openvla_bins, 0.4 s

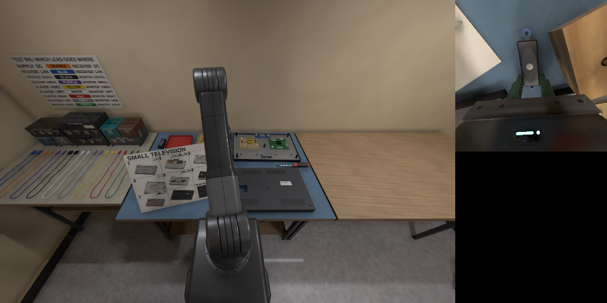R -17 59 981, 0 71 71, 21 -69 69, 33. Base. Head 0 45. Camera 757, 0 -71 -71

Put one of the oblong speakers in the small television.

128 121 121 128 128 128 0 128 128 128 128 128
